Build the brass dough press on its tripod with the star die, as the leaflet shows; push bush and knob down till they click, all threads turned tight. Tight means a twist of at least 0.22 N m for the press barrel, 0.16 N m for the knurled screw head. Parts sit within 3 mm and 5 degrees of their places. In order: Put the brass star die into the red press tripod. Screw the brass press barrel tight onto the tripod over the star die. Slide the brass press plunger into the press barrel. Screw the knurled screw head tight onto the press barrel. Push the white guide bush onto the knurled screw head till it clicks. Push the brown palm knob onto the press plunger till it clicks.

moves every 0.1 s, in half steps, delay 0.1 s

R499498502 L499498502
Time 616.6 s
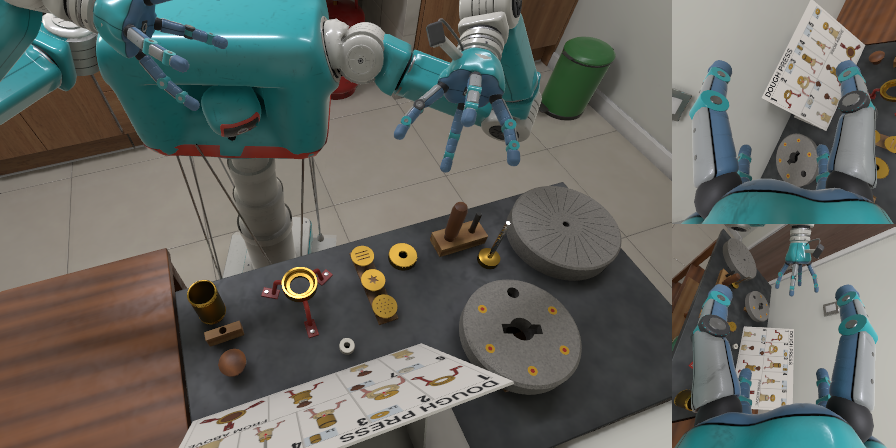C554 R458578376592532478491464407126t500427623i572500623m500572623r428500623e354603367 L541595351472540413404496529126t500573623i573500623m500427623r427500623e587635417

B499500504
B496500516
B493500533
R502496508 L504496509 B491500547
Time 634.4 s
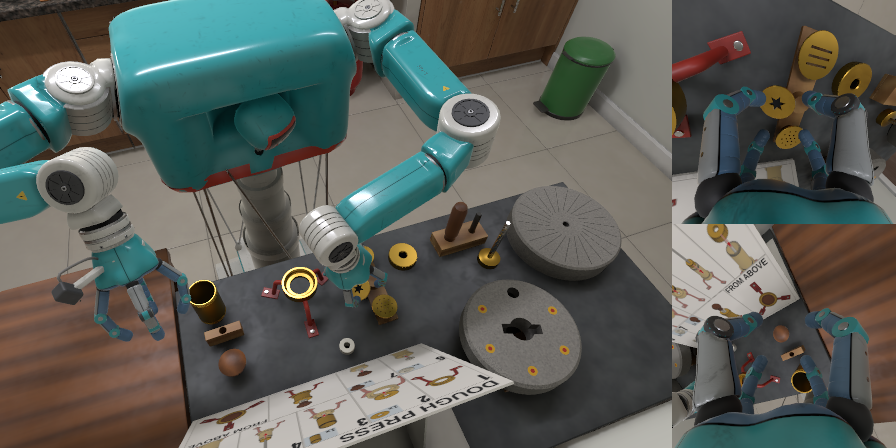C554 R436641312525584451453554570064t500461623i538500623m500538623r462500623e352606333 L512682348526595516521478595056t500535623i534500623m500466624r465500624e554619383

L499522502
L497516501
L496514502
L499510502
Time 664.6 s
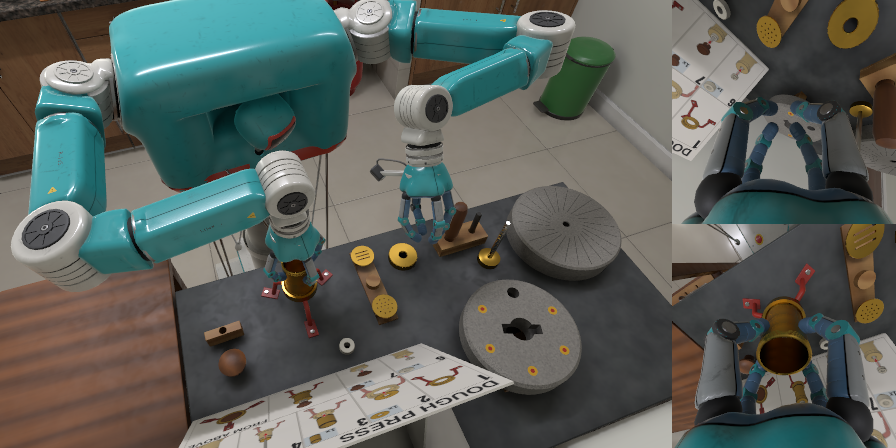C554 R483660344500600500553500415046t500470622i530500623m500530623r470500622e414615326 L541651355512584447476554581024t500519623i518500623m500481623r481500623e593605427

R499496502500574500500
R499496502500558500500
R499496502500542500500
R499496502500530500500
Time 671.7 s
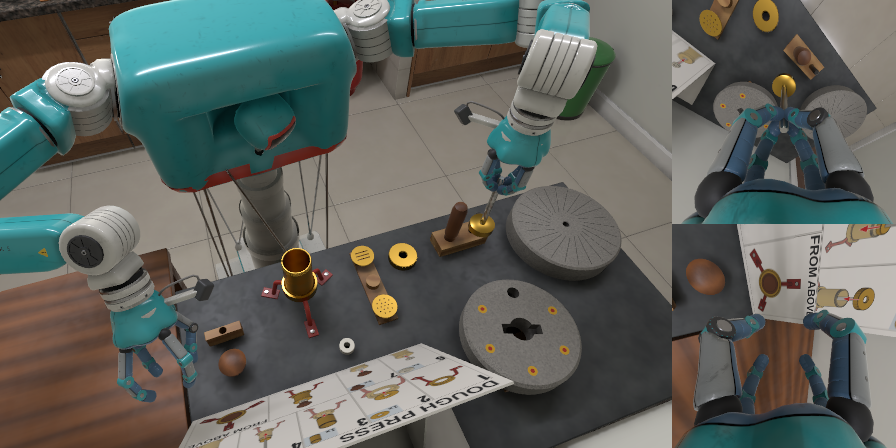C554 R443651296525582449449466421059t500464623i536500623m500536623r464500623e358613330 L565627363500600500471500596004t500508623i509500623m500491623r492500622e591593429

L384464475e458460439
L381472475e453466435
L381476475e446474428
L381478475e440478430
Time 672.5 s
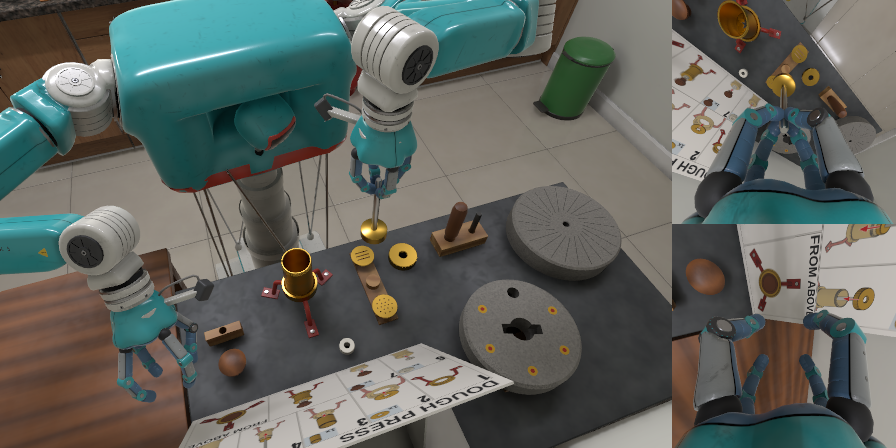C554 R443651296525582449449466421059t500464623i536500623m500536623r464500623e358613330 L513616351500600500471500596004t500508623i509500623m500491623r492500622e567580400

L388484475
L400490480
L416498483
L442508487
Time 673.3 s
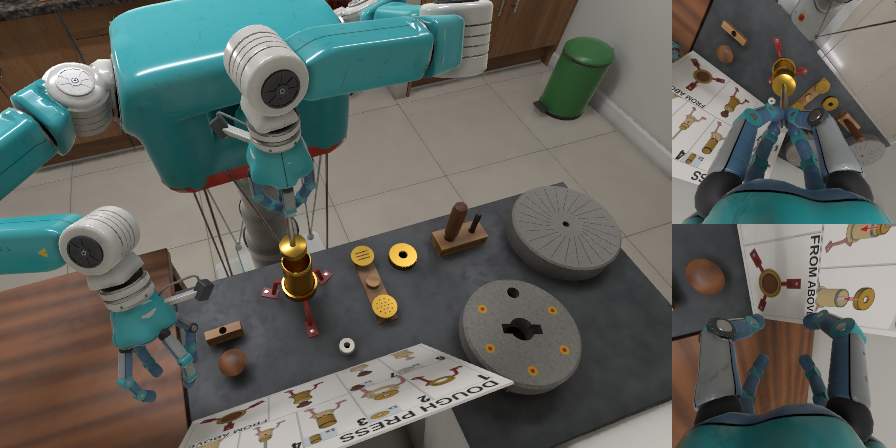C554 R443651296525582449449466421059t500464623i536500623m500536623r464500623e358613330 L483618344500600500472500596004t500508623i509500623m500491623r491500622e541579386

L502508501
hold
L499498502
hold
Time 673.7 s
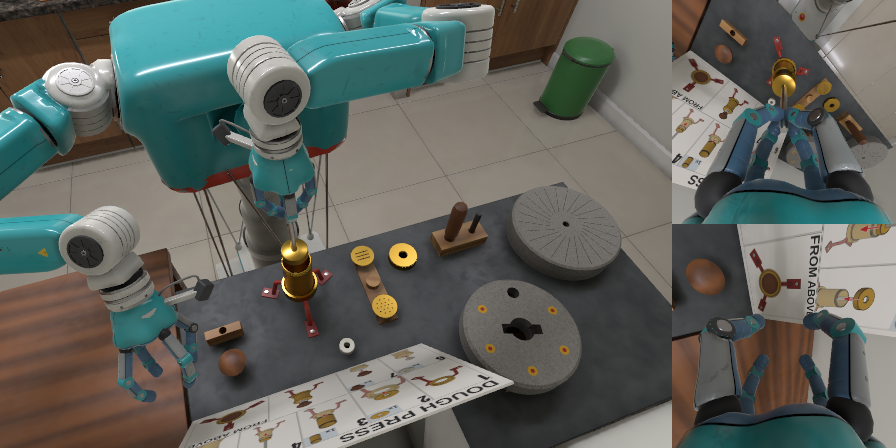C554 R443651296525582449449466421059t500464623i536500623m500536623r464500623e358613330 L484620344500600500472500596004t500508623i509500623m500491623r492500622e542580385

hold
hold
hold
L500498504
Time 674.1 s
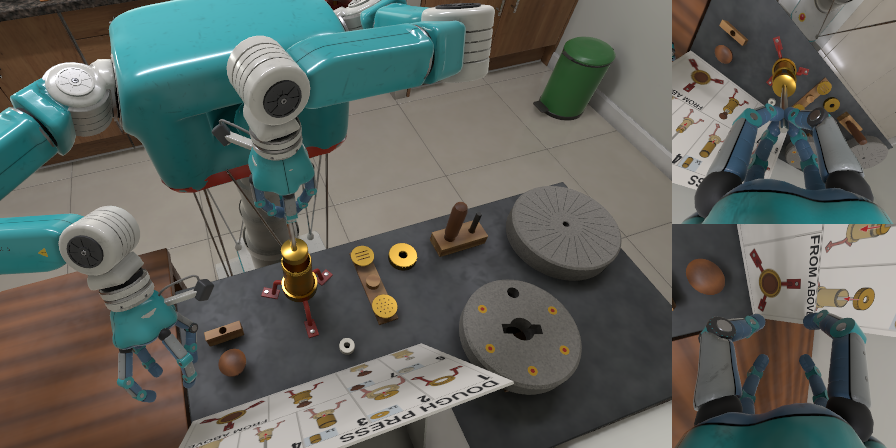C554 R443651296525582449449466421059t500464623i536500623m500536623r464500623e358613330 L484620344500600500472500596004t500508623i509500623m500491623r491500622e542580385

hold
Li473501479m500528477r526501480
Li473501479r526501480
Li473501479r526501480
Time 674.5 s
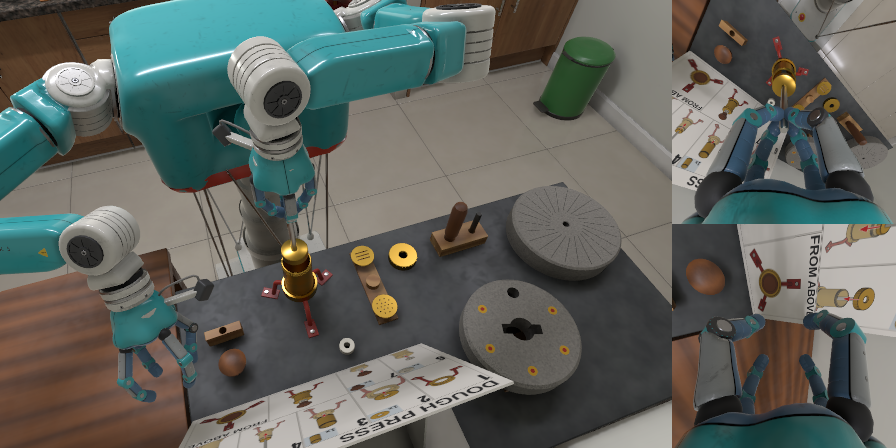C554 R442651296525582449449466421059t500464623i536500623m500536623r464500623e358613330 L484621344500600500472500596004t500508623i509500623m500492623r491500622e542580385

L499496502i473501479r526501480
L499500502i473501479r526501480e499496502
L499506502i473501479r526501480e502498501
L498510503i473501479r526501480
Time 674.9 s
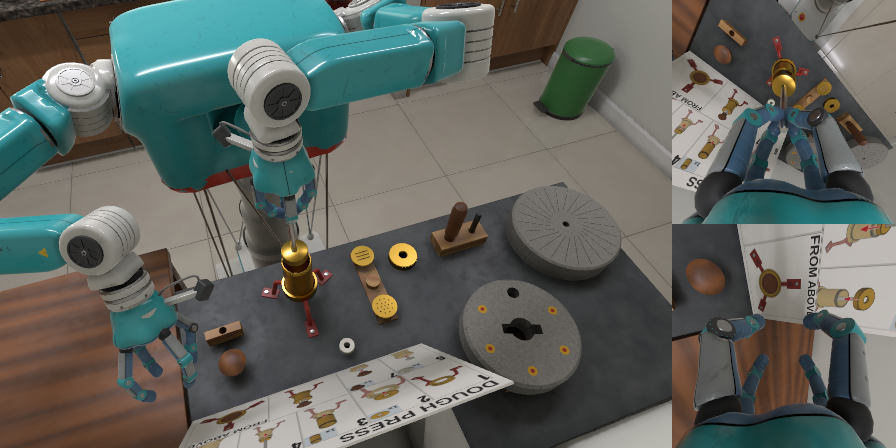C554 R442651296525582449449466421059t500464623i536500623m500536623r464500623e358613330 L484622344500600500472500596004t500508623i509500623m500492623r492500622e542579386

L498512503i473501479r526501480
L499512502i473501479r526501481
L499510502i473501479r526501481
L499510502i473501479r526501480
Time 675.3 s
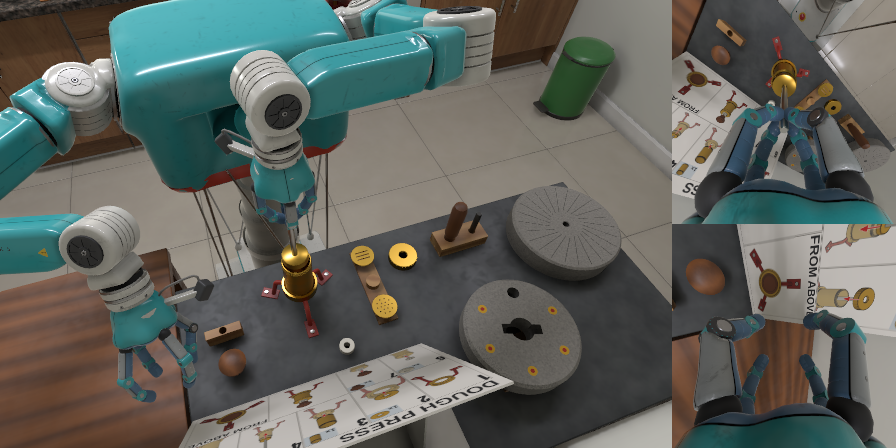C554 R442651295525582449449466421059t500464623i536500623m500536623r464500623e358613330 L484625344500600500472500596004t500508623i509500623m500492623r491500622e543581385

L499510502i473501479r526502480
Li473502479r526502480
Li473502479r526502481
Li473502479r526502481
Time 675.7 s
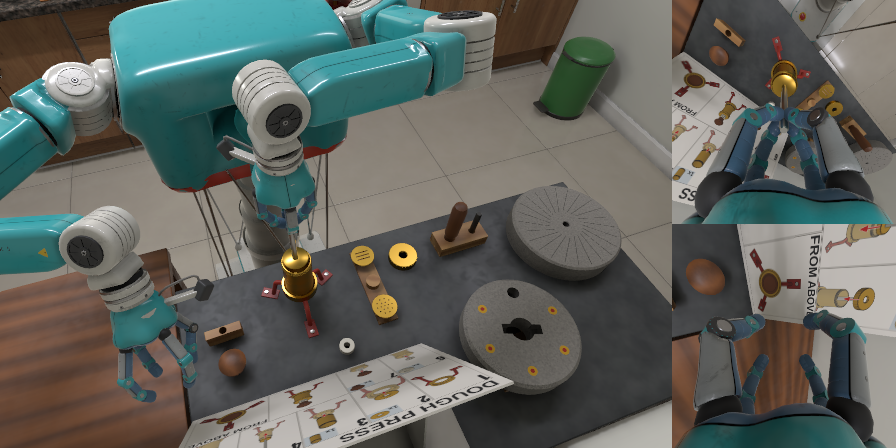C554 R443651295525582449449466421059t500464623i536500623m500536623r464500623e358613330 L483627344500600500472500596004t500508623i509500623m500492623r491500622e543582385

Li473502479r526502481
L499498502i473502479r526502480
L499516502i473502479r526502480
L501538503i473502479r526502481
L501554503i473502479r526502481
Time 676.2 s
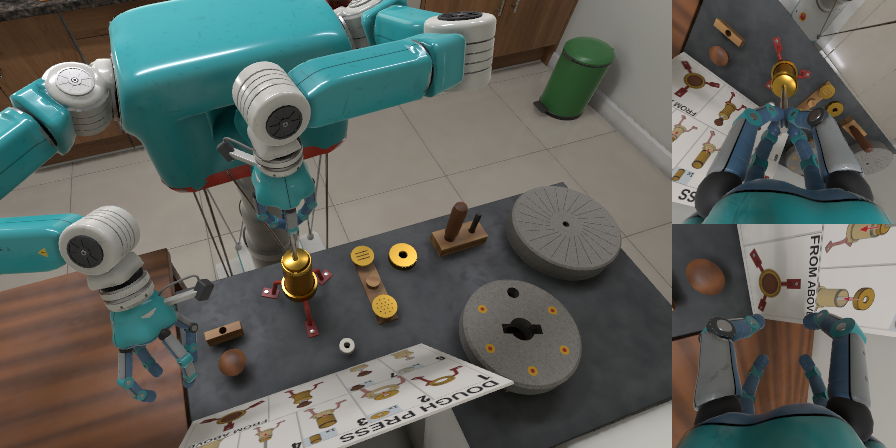C554 R442651296525582449449466421059t500464623i536500623m500536623r464500623e358613330 L483630344500600500472500596004t500508623i509500623m500492623r491500622e544584384

L499560502i473502479r526502481
L499552502i473502479r526502481
L499538502i473502479r526502481
L499526502i473502479r526502481
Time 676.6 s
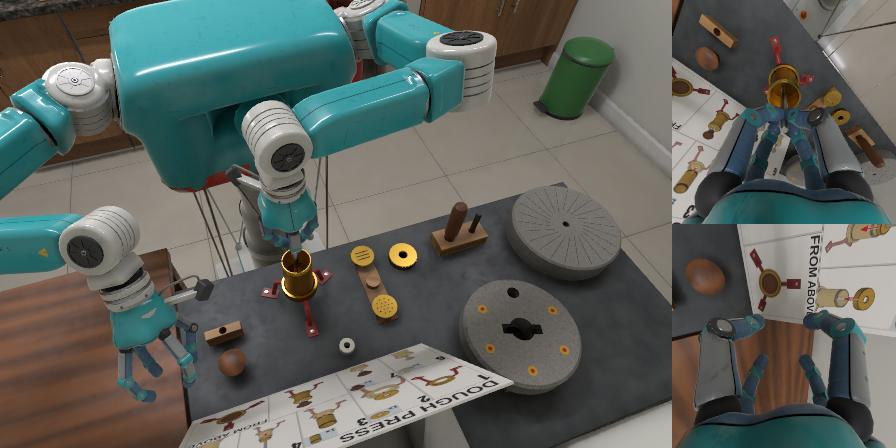C554 R443651295525582449449466421059t500464623i536500623m500536623r464500623e358613330 L484642344500600500472500596004t500508623i509500623m500492623r491500622e545591382

L499518502t500485490i478501485m500522484r521502486
L498508503t500495497i492501496m500508496r508501496
Lt500501500i501500500m500499500r499500500
Lt500502500i502500500m500498500r498500500
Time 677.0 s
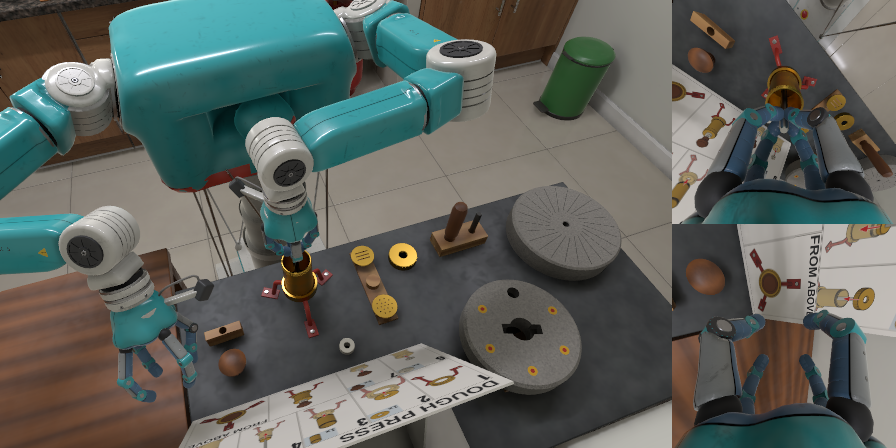C554 R443651296525582449449466421059t500464623i536500623m500536623r464500623e358613330 L483646344500600500472500596005t500509623i509500623m500491623r491500623e545592382

L499498502500498500500t500503500i503500500m500497500r497500500
Lt500504499i504500499m500497499r496500499
Lt500508500i508500500m500492500r492500500
Lt500506500i507500500
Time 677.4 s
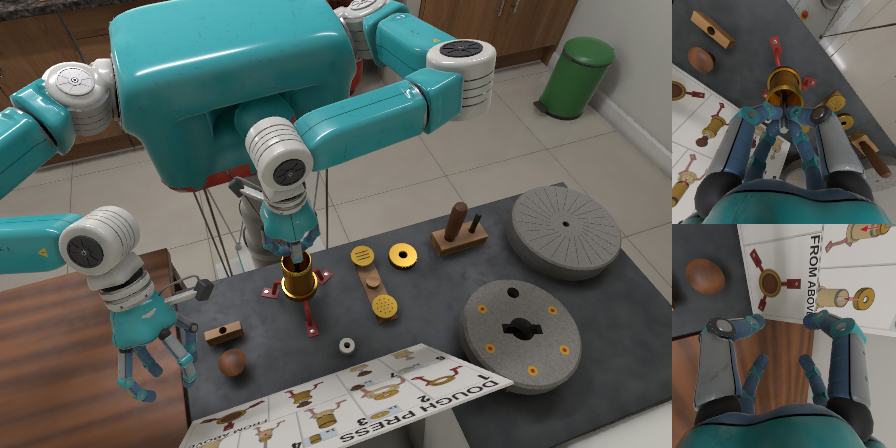C554 R443651296525582449449466421059t500464623i536500623m500536623r464500623e358613330 L483646344500600500471500596011t500512623i512500623m500488623r488500623e545592382

Lr495500501
L501492503500498500500t500504500i504500500m500496500r496500500
L501470503500486500500t500512500i512500500m500489500r489500500
L504450505497468501500t500519500i519500500m500481500r481500500
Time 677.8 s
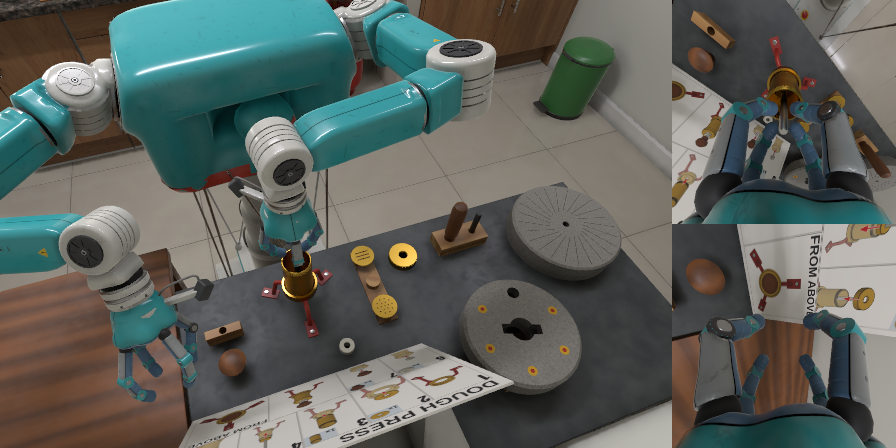C554 R443651296525582449449466421059t500464623i536500623m500536623r464500623e358613330 L483646344500600500470500595024t500519623i519500623m500481623r481500623e545592382

L530448516487446506500t500521500i521500500m500479500r479500500
L559464530474428512500i516500500m500484500r484500500
L579500540463420517500t500507500i509500500e608478572
L584534543460416522500e610498581
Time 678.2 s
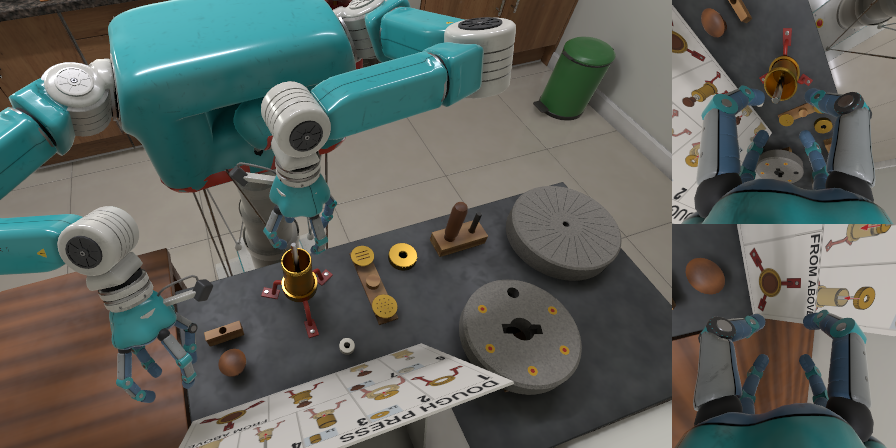C554 R443651296525582449449466421059t500464623i536500623m500536623r464500623e358613330 L492637348496599485431508572068t500541623i540500623m500460623r460500623e561584393

L580552543461416528500
L578558542469416530500
L576560540489414529500
L575558538512412526500
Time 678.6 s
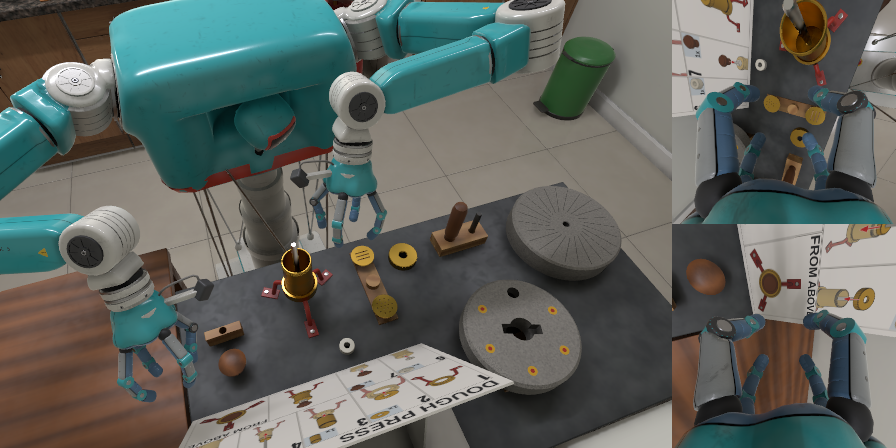C554 R443651296525582449449466421059t500464623i536500623m500536623r464500623e358613330 L508647355495591459403505523071t500542623i542500623m500458623r458500623e576588405

L574560532531414522500
L574560529543418518500e521528520
L574564529545420514500e519526519
L571568530539424513500e520534522
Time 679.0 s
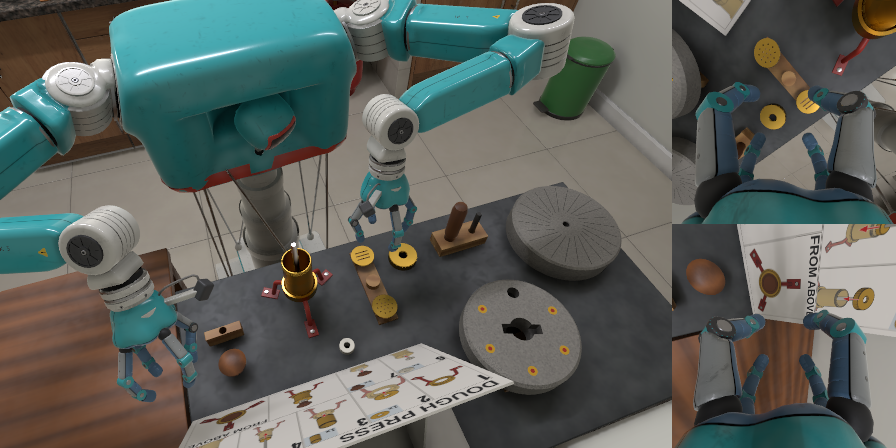C554 R443651296525582449449466421059t500464623i536500623m500536623r464500623e358613330 L526662363502598481412492453071t500542623i542500623m500458623r458500623e585597414

L553562524528440508500e517532518
L533546516517460503500
L514524508507480500500
hold
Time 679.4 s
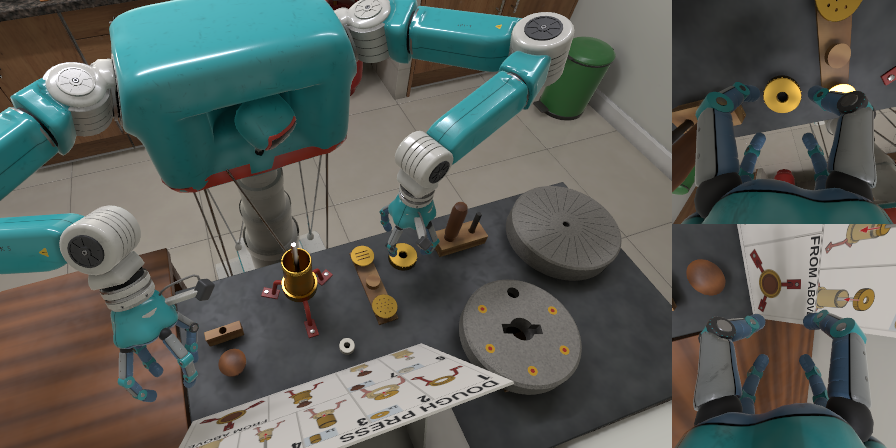C554 R443651296525582449449466421059t500464623i536500623m500536623r464500623e358613330 L537675368500600500438500422071t500542623i542500623m500458623r458500623e588603416

hold
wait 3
L500498500
hold
hold
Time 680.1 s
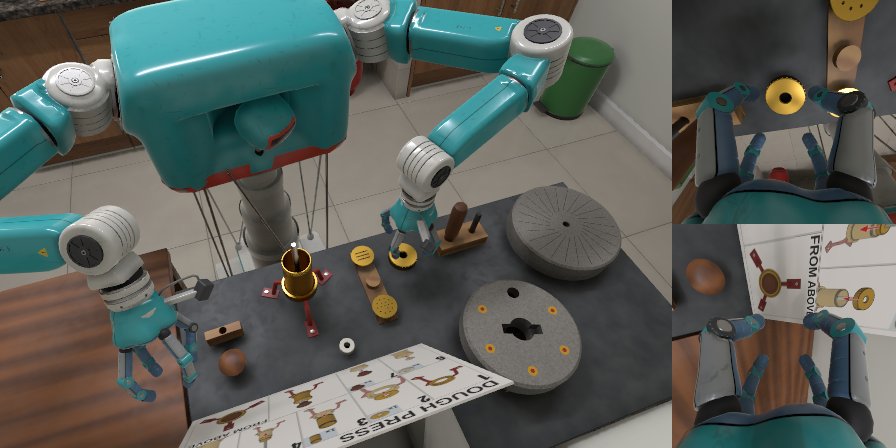C554 R442651296525582449449466421059t500464623i536500623m500536623r464500623e358613330 L537675368501600500438500421071t500542623i542500623m500458623r458500623e588603416

hold
L497518501
L498538499501500503500
L500548500
L500548500
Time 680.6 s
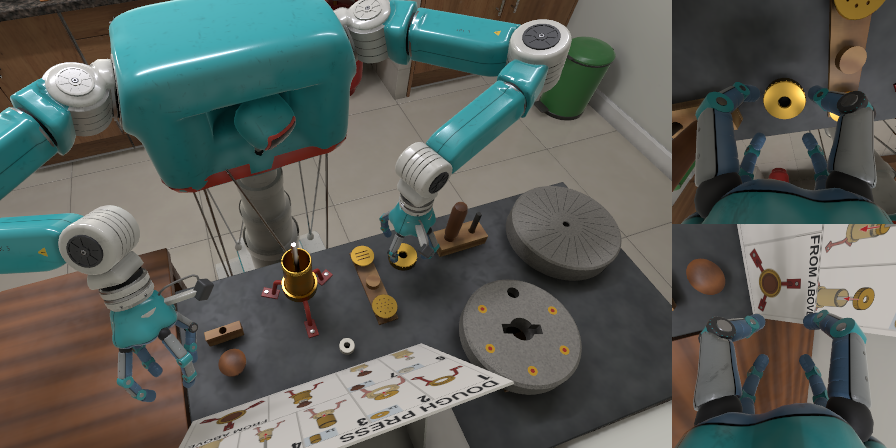C554 R442651296525582449449466421059t500464623i536500623m500536623r464500623e358613330 L537681367500600500439500421071t500542623i542500623m500458623r458500623e588607415

L497538501
L499526502
L499512502
hold
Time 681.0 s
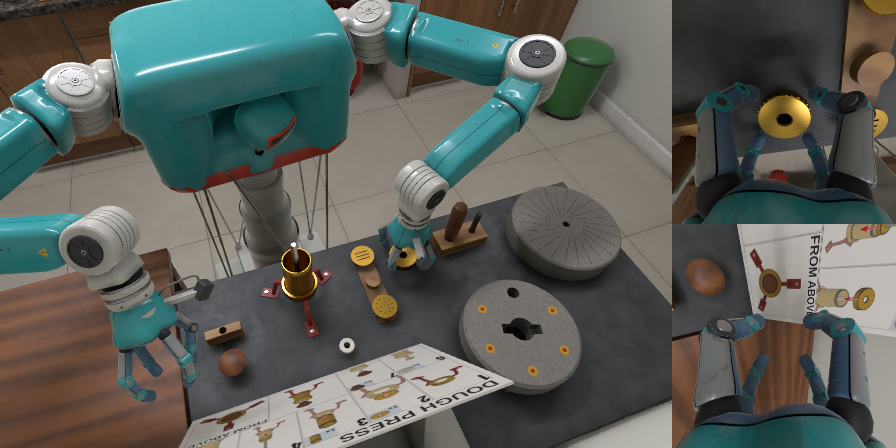C554 R442651296525582449449466421059t500464623i536500623m500536623r464500623e358613330 L537689367500600500438500421071t500542623i542500623m500458623r458500623e587611414

hold
Lt500499500i499500500m500501500r501500500
L501498503t500495499i493500499m500507499r507500499
Lt500497500i497500500m500503500r503500500
Lt500490500i490500500m500510500r510500500
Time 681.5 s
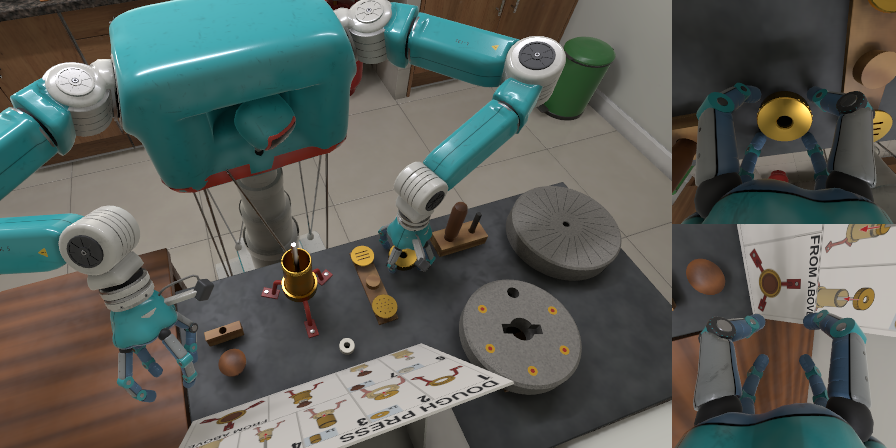C554 R443651296525582449449466421059t500464623i536500623m500536623r464500623e358613330 L537689368500600500438500421064t500539622i538500623m500462623r462500623e587611414

Lt500494500i492500499m500508499r508500499
Lt500498500i498500500m500502500r502500500
Lt500498499i497500499m500504499r504500499
Lt500490498i487500497m500514497r514500497
Lt500483495i478500493m500523492r523500493
Lt500482494i475500491m500526491r526500491
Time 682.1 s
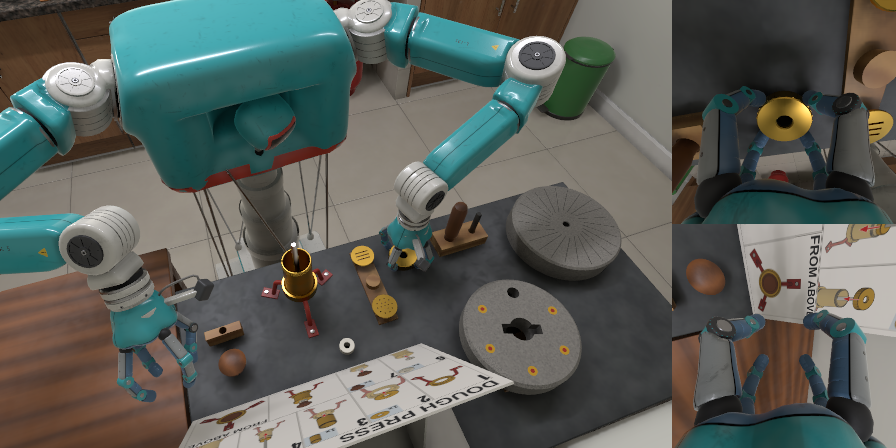C554 R443651296525582449449466421059t500464623i536500623m500536623r464500623e358613330 L537689368500600500438500421055t500534623i534500623m500466623r465500623e587611414

Lm500525491
hold
Li477500492m500524491
hold
L499494502
L499482502500496500500
L497464501500488500500
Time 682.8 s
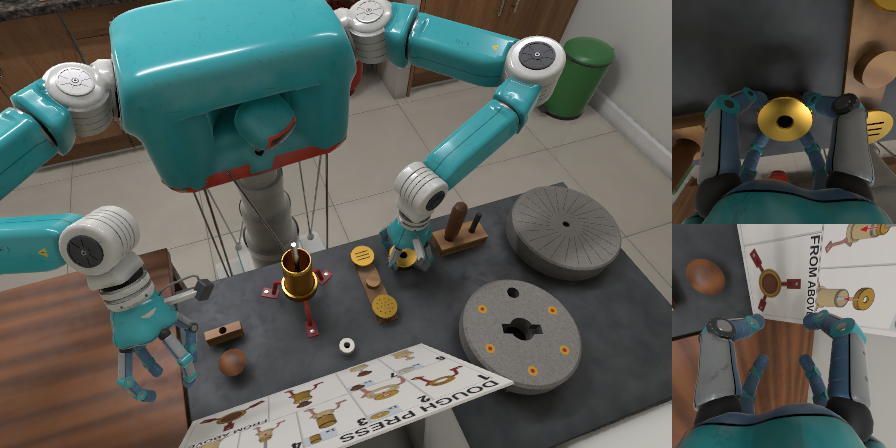C554 R443651296525582449449466421059t500464623i536500623m500536623r464500623e358613330 L537689368499600500439500421054t500534623i533500622m500467623r465500623e587611414

L488434497500468500500
L476408492501446498500e491448492
L457394482501424498500
L439394474501410498500
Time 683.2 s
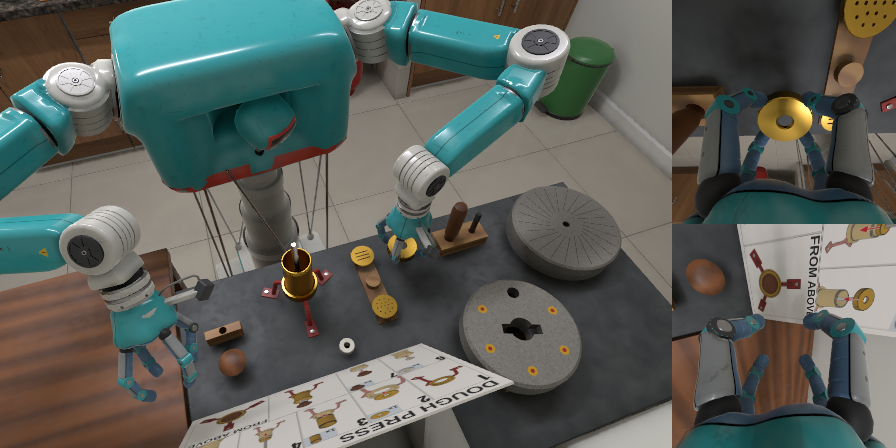C554 R443651296525582449449466421059t500464623i536500623m500536623r464500623e358613330 L533674366500600500466500406054t500534623i533500622m500467623r465500623e585601412

L427400469500402500500
L420408466500398500500
L416416464501398498500
L415420463501398498500e424442448
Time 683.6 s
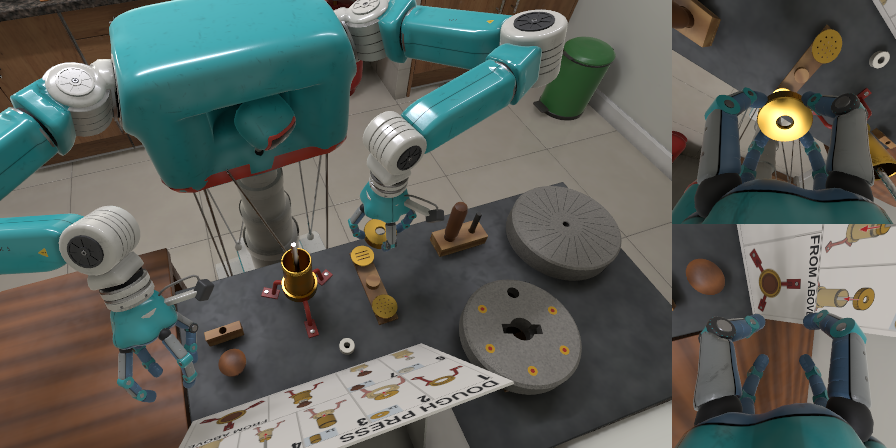C554 R443651296525582449449466421059t500464623i536500623m500536623r464500623e358613330 L517653359500600500537500407054t500534623i533500622m500467623r465500623e573590400

L411420461500396500500e417438455
L407422461498398499500
L403430458498404499500
L403444458499414502500i477501492m499524491r526501491
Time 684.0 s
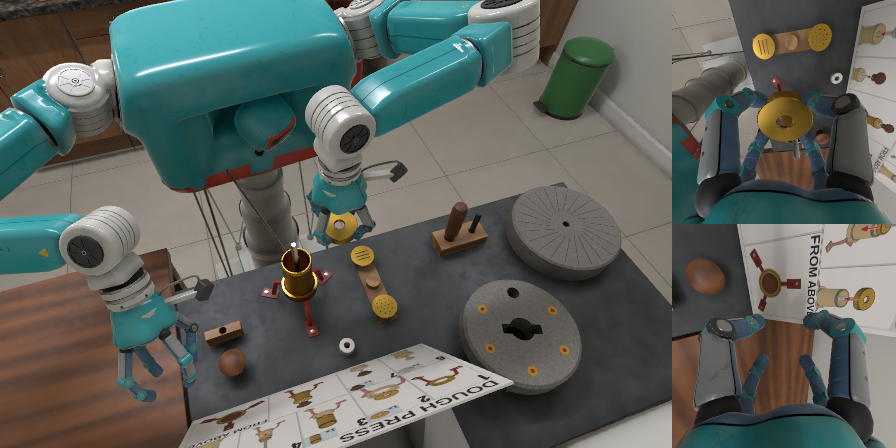C554 R443651296525582449449466421059t500464623i536500623m500536623r464500623e358613330 L497637350501600500591499459054t500534623i533500622m500467623r465500623e553578391

L427482469499434502500i477501492m499524491r526501491
L457516482500456500500i477501492m499524491r526501491
L483518494500478500500i477501492m498524491r526501491
L494504499i477501492m498524491r526501491
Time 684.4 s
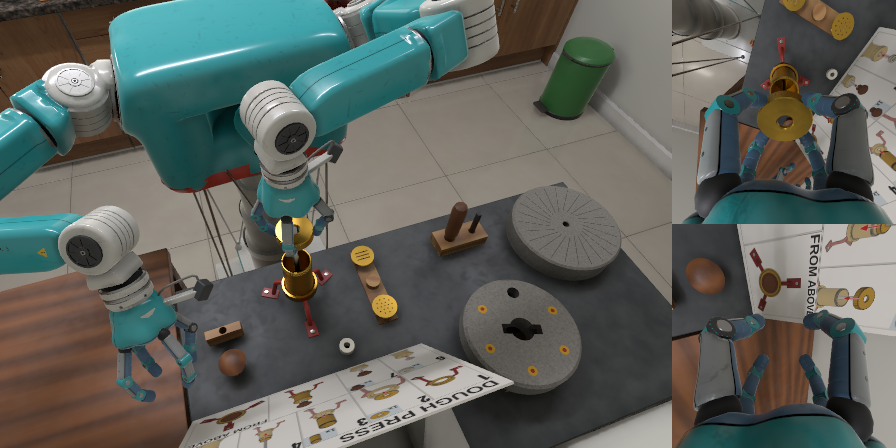C554 R442651296525582449449466421059t500464623i536500623m500536623r464500623e358613330 L484634344500600500600500499054t500534623i533500622m500467623r466500623e542576387

Li477501492m498524491r525501491
Li477501492m498524491r525501491
Li477501492m498524491r526501491
Li477501492m498524491r526501491
L502508504i477501492m498524491r526501491
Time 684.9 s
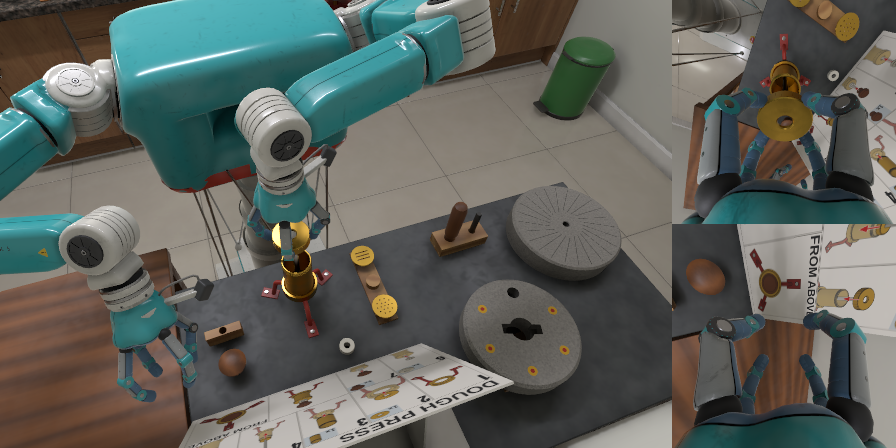C554 R443651296525582449449466421059t500464623i536500623m500536623r464500623e358613330 L483635344500600500600500502054t500534623i533500622m500467623r466500623e541576387

L504528505i477501492m498524491r526501491
L505546503i477502492m498524491r526502491
L503558502i477502492m498524491r526502491
L499554502i477502492m498524491r526502491
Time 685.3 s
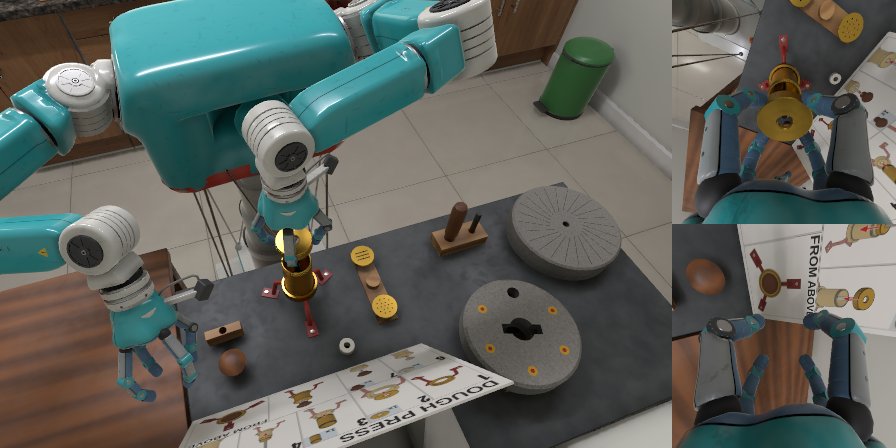C554 R443651296525582449449466421059t500464623i536500623m500536623r464500623e358613330 L484643344500600500600500502054t500534623i533500622m500467623r466500623e543581385

L499542502i477502492m498524491r526502491
L499528502i477502492m498524491r525502491
L499518502497498501500i477502492m498524491r525502491
L501510503497524501500i477502492m497524491r526502491
